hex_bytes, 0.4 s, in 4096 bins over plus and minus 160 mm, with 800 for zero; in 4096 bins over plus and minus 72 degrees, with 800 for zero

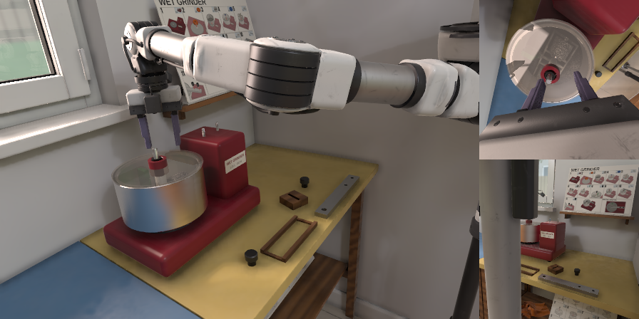R -197 230 703, 0 100 0, 99 0 10, 56. Base. Camera 498, -3 38 92, 100 8 0

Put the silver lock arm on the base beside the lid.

83AC9C8287F68028D97D5800800800
